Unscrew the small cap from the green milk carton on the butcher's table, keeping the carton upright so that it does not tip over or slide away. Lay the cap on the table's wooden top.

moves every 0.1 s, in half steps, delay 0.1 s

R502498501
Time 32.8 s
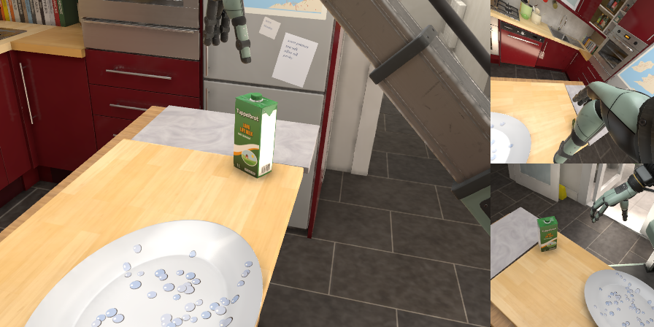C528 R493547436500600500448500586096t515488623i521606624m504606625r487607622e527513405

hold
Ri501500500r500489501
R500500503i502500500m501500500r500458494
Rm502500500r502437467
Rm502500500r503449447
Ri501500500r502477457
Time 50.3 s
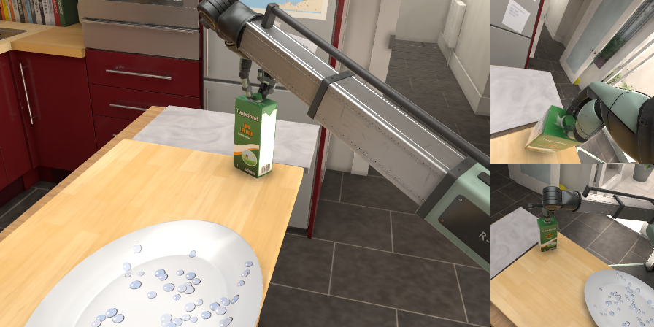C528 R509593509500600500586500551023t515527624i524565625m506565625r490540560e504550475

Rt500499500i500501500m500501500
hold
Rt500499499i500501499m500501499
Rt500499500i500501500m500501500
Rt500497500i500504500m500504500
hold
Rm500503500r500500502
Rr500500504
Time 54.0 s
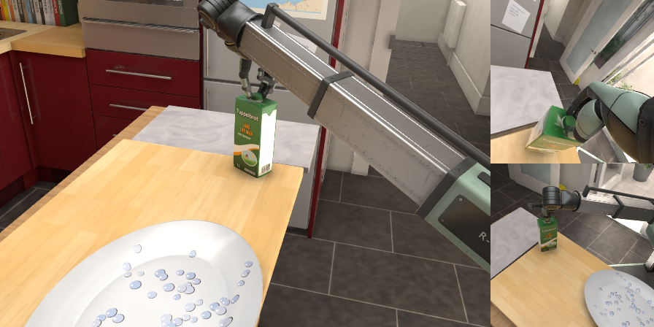C528 R509593509500600500586500551020t515529624i524563625m506564625r490542557e504550475

R502510501t502525491i498488496m499486494r500501499
R502512501t502527490i498488496
R502514501t503530488i498486495m499484493
R502514501t503533486i498484495m500483493
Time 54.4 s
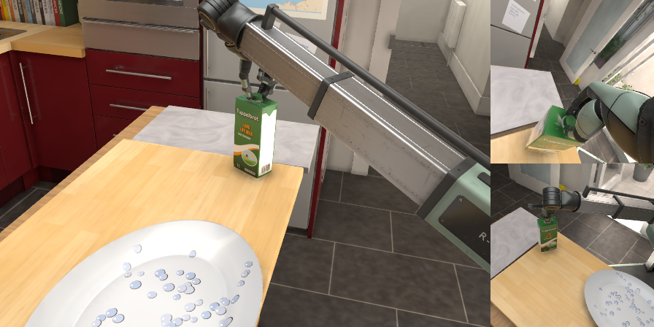C528 R509594509500600500586500551018t516529624i524562625m505563625r490543556e504551475

R502514501500494500500t503534485i497483494m500482492
R502516501500488500500i497484494
R499514502500480500500
R500514503497474500500
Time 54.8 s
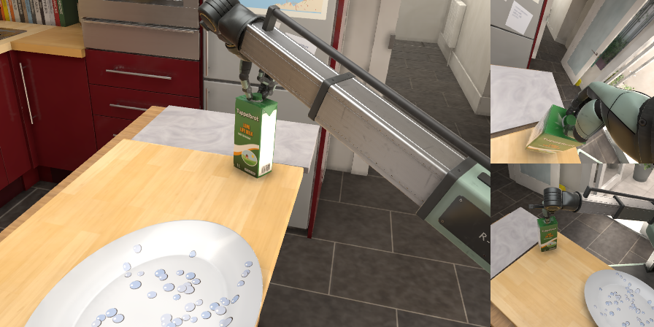C528 R509594509500600501583499556017t517530624i524561625m505563624r490543556e505551474

R500514503497472500500
R500514503499474502500
R500514500500482500500
Rt499534485m500484493
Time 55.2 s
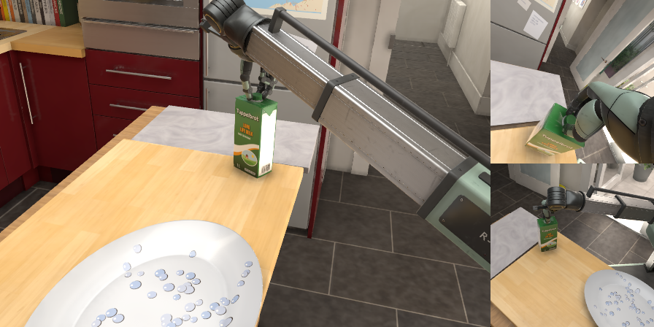C528 R509594509500600500575500566017t519530624i524561625m505562624r490543556e508552472

hold
R500512503t497534485
hold
hold
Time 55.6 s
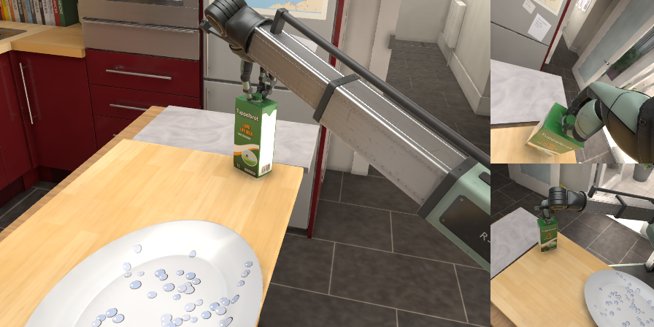C528 R509594509500600501574499567017t519530624i524562625m506562624r490543556e508552471

R500514503497496500500
R500514503497492500500t496534485m500484494
R500514503500490500500
R500514503500488500500
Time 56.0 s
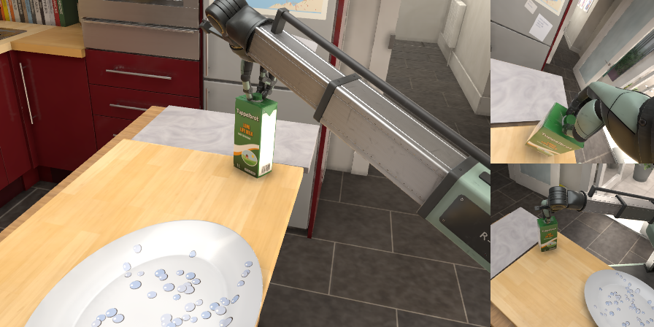C528 R509594509500600500572500569017t519530624i524562625m506562625r490543556e509552471

R499514502500488500500
R499514502498488499500t495534485
hold
hold
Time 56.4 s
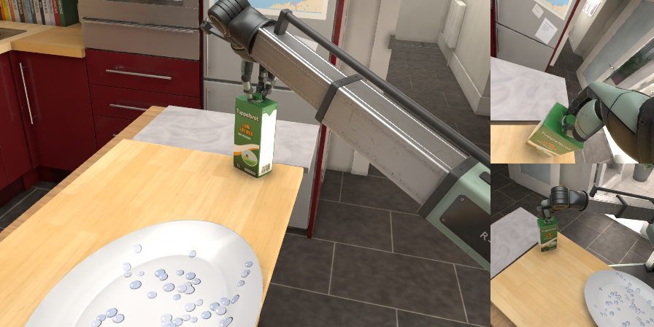C528 R509594509500600501568499573017t519530624i524562625m506562625r490543556e510552470

R500514503t494534485
hold
R500514503499498502500
hold
hold
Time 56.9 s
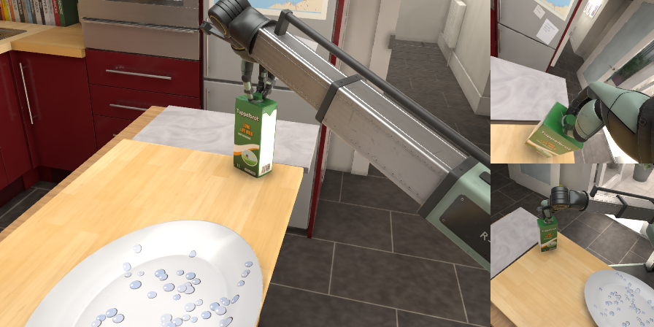C528 R509594509500600501568500573018t517530624i524562625m506562625r490543556e510552470

Rt494534485m500485494
R500514503498496499500
R500514503498492499500
R500514503498490499500
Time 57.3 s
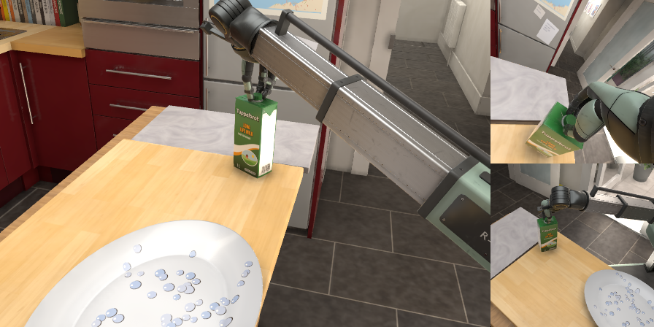C528 R510594509500600501567499574018t517530624i524562625m506562625r490543556e510552469

R499514502499488502500
R499514504499488502500
R500514503499486502500
R499514502498488499500
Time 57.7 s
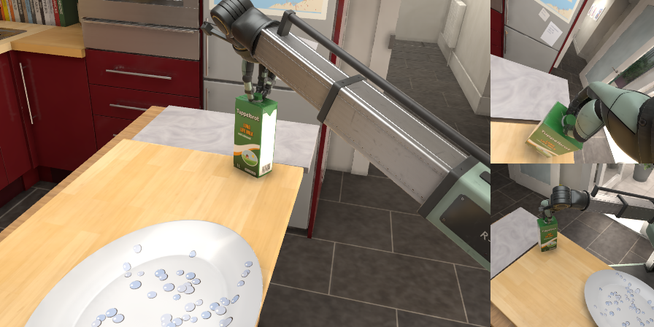C528 R510594509500600501563500577018t517530624i524562625m506562625r490543556e512552469

R499514502
hold
hold
R499516502499494502500t493534484
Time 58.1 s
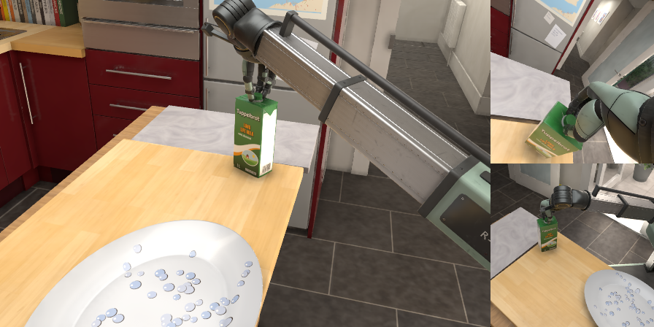C528 R510594509500600501560499580018t517530624i524562625m506562625r490543556e512552468

R499516502499490502500
R499516502499488502500
R500516503497488500500
R500516503498488499500
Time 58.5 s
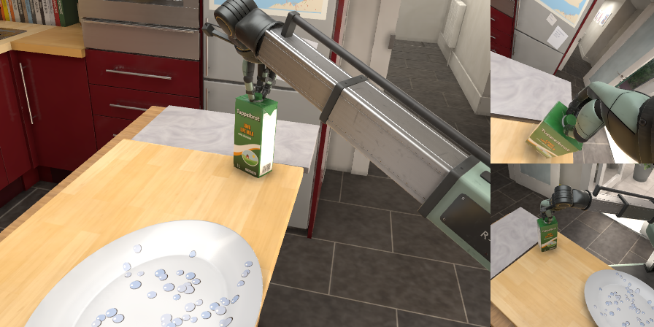C528 R509594509500600501557499582018t515530624i524562625m506563625r490543556e513552467

R500516503498488499500
hold
R502516501499494502500t499534485i497485495
Rt503533486i498487496
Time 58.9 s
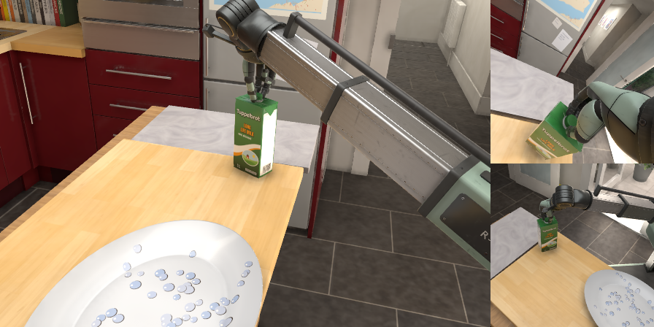C528 R509594509500600501553499585017t506530623i524559624m507564625r490543556e514552467

Rt510532487i498489496m498482493
R502514501t513532487
Rt514533487m499481493
R502514501497496500500t515530489i497492497m500484495
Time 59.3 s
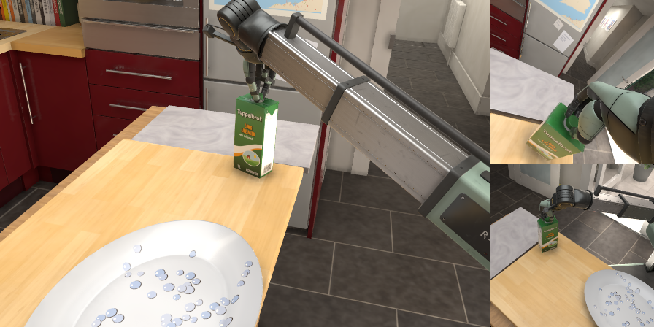C528 R509594509500600501552499585015t503531622i524557624m506564625r490543556e514552467

R503508500497484500500t515527490i497493497m500486495
R502504501497466500500t514525492i497494498m499487496
R503504503497438500500t511524492i498494498m499488496
R503504503498412499500t510522493
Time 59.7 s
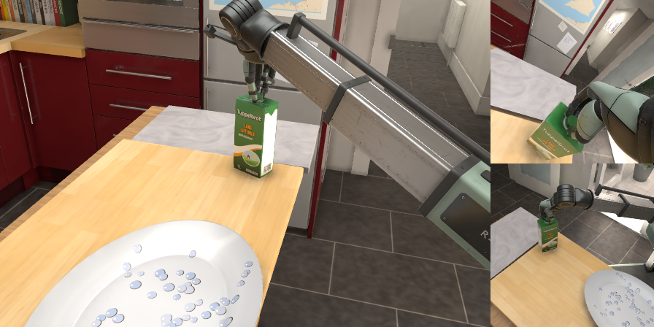C528 R509594509500600500542500591018t510529623i524560624m507565626r490543556e518552465

R502504501500394500500t508522493i499493498
R502504501500388500500t505521494
R500504503500386503500t501521493m500492497
R500504503499386502500t500520494
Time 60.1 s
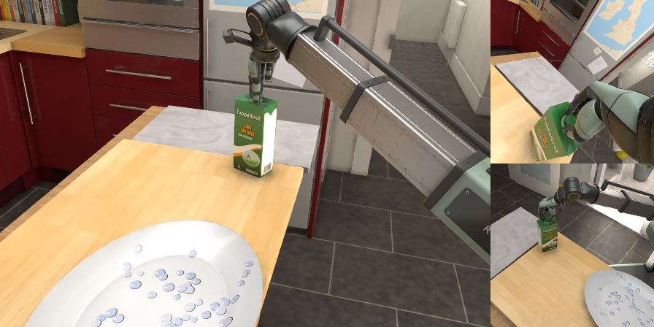C528 R509594509501600500477500597019t517528624i524562625m506562625r490543556e533552465

R500504503499384502500t499520494
R500504503499384502500
R500504503500384503500i498492497m500494498
R500504503500386503500
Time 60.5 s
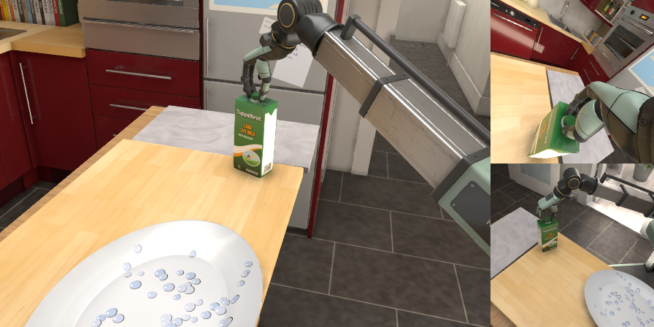C528 R509594509501600500428501569019t517528624i524562625m506562625r490543556e545552475

R500504503499386502500i498493498
R500504503499390502500
R499504504499404502500
R499504504499426502500
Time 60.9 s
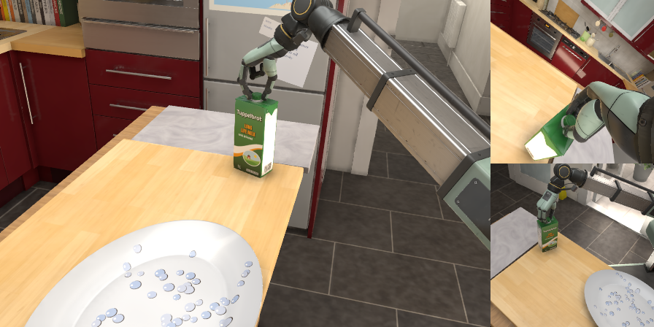C528 R510594509500600501401500512019t517528624i523562625m506562625r490543556e548552491

R499500502498456499500
R499500502498478499500t499514496i499494498m500495498
Rt500504499i500498499m500499499
R499500502t500499500i500501500m500500499
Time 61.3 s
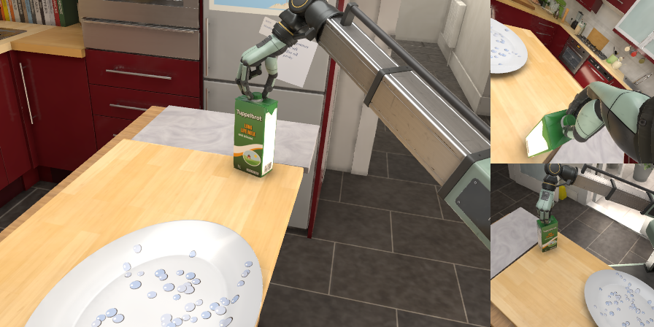C528 R509594509500600500401500486020t517528624i523563625m507563625r490543556e547551496

Rm500501500
Rt499500500i500501500
Rt499500500i500501500m500502501
Rt499498499i500504500m500504500
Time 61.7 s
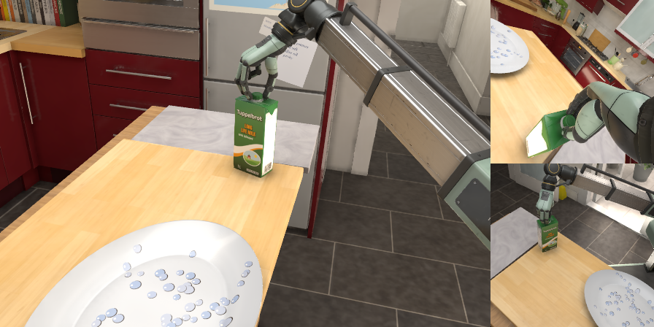C528 R509594509500600500401500485024t517525625i524564625m507563625r490543556e547551496

Rt499496499i500505500m500506500r500499503
R502500501t498497500r500499505
Rt498499500i500503500r500499506
R502498501500504500500t499499500i500503500m500503500r500499506
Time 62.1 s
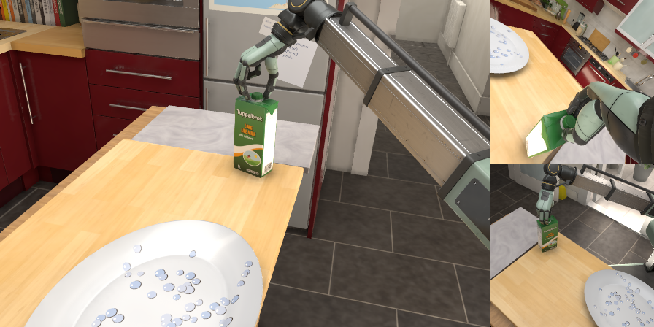C528 R509594509500600500401500485033t516522624i524569625m507569625r490542560e547551496

R502494501500514500500t500498500i500504500m500504500r500499505
R500492500500534500500t500498500
R500492500500572500500i500502500
R501496498500606500500r500500501
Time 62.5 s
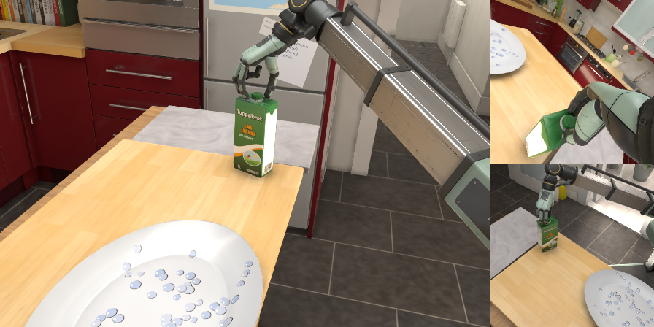C528 R509593510501600500400501502038t515520624i524573625m507573625r490541565e548551492

R501498498500630500500
R501498498502638501500
R500498500503640500500
R499498502503640500500
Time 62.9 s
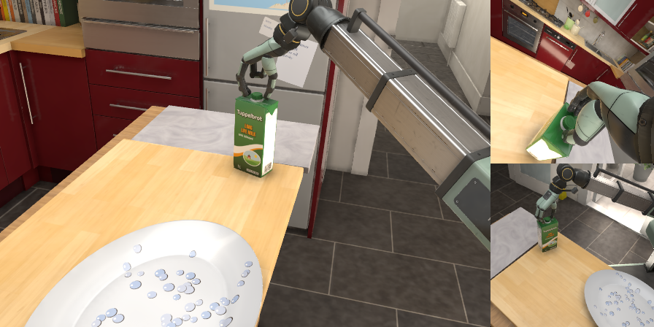C528 R510593509500600498430501571038t515520624i524573625m507573625r490541566e544551474

R499496502503640500500
R499496502503642500500
R500496500504642498500
R499498502503642497500
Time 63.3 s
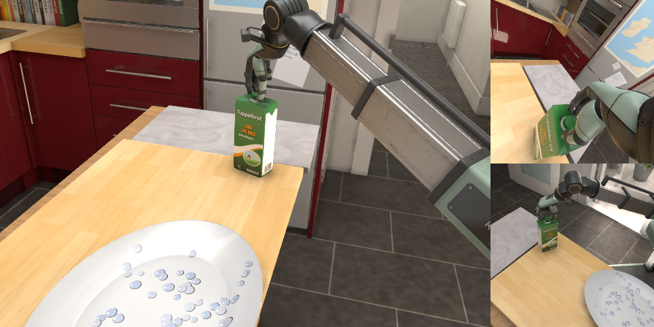C528 R509593509499600499503501600038t515520624i524573625m507573625r490541566e528551465

R499498502503640497500
R499498502500636497500
R500498500500616497500
R500498500500590497500
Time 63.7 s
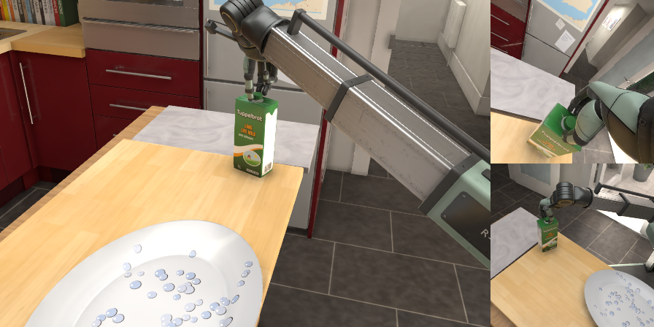C528 R509593509499600500566501575038t515520624i524573625m507573625r490541566e509550471

R500498500500554497500
R502498501
hold
hold
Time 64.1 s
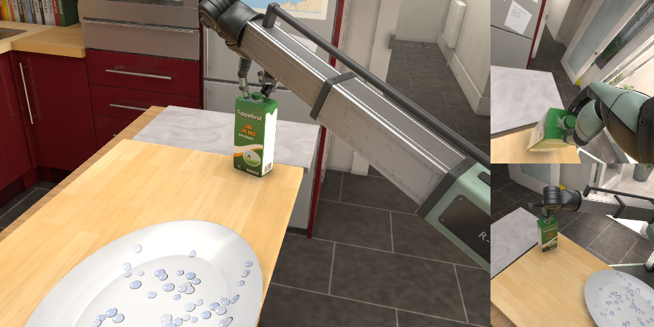C528 R509593509500600500586500551038t515520624i524573625m507573625r490541566e504550475

hold
R503500500t500502500i500499500m500498500
R504500498t500505500i500495500m500495500
Rt500508500i500492500m500492500
R503500500t500510500i500490500m500490500
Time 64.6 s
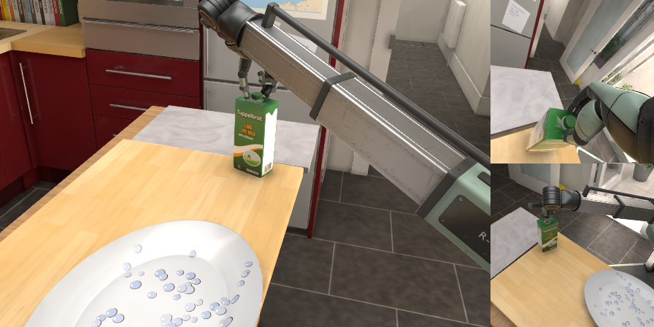C528 R510593509500600500586500551032t515523624i524570625m507570625r490541566e504550475

Rt500505500i500496500m500495500
Rt500498500i500495500
Rt500505498i499498499m500497498
Rt501513496i499495498m499494497r500500497
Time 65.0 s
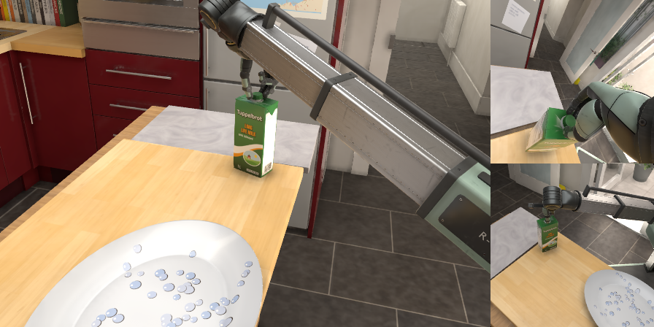C528 R510593509500600500586500551023t515526624i524564626m507565626r490541566e505550475

Rt502520494i499493497m499491496
Rt502518495r500500497
R502502501500494500500i499492498m500492497r500500497
R502506501500484500500
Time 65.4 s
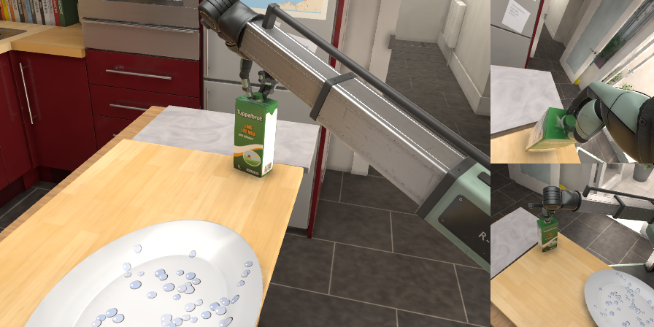C528 R510593509500600500586500551020t515529624i524564625m506564625r490541563e505550475

R502506501500450500500r500500497
R502506501500416500500r500501497
R502504501500388500500
R502504501500378500500t501516495r500501497
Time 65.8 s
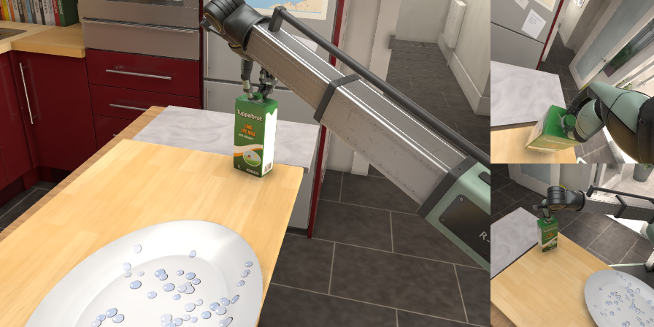C528 R510593509500600500567500574019t516529624i524563625m506563624r490541559e512551468

R502504501500376500500
R500504500502376501500
R500504500500376503500t499516495r500501499
R500504500500376503500
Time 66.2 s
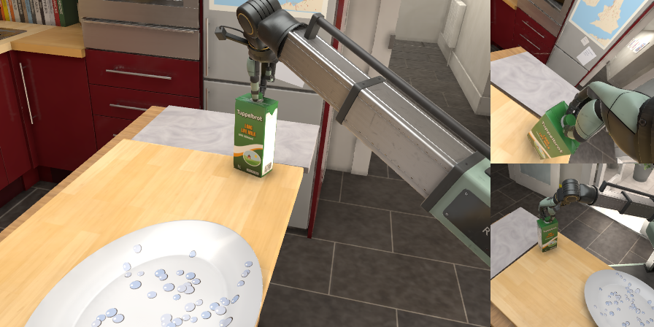C528 R510593509501600500502500600019t516529624i524564625m506563624r490542556e530552464

R502504501499374502500
R502504501502374501500
R500504503500374503500
R500504503500376503500
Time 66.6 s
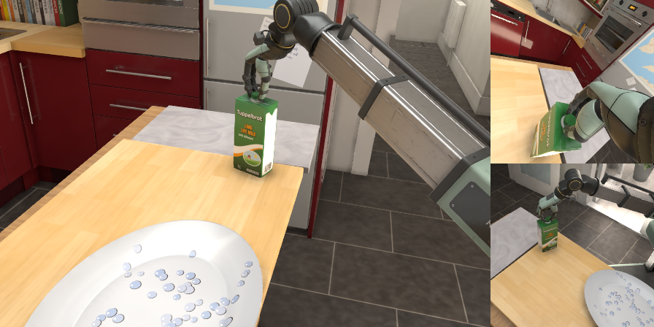C528 R510593509501600500429500571019t516530624i524564625m506563624r490543556e544552473

R499504502499376502500
R500504500499378502500
R499502502499394502500
R500502503499416502500
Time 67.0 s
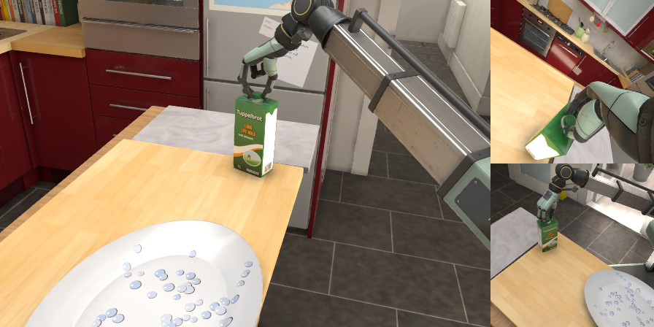C528 R510593509500600501402500517019t516529624i524563625m506563624r490543556e549551489

R499498502497448500500
R502492501
R500488500
R500484500
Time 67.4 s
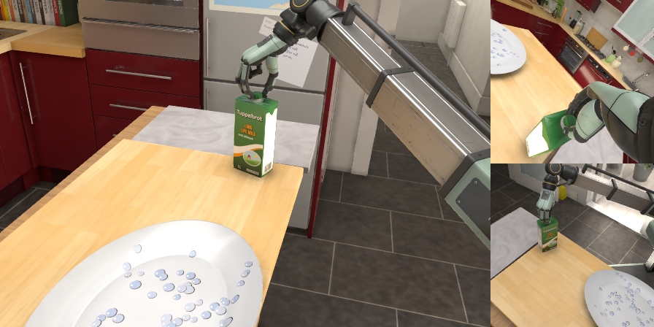C528 R510592509500600500401500487019t515529624i524564625m506564625r490543556e548550496

R500488500500500500500
hold
Rt502516495i498491497
hold
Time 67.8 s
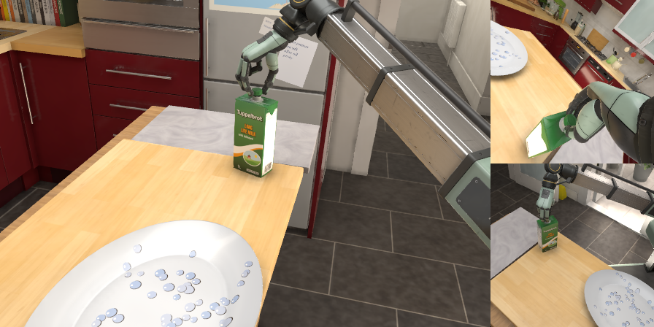C528 R510591509500600500401500487019t514530623i524563625m506564625r490543556e548549496

hold
R501486498
R499472492
R497462466500504500500
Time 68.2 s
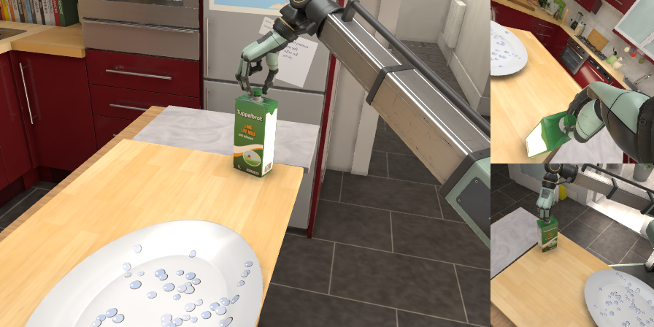C528 R510589509500600500401500487019t514530623i524563625m506564625r490543556e548547495

R494466437500506500500
R491484403500512500500
R490504380500516500500
R489532372500522500500
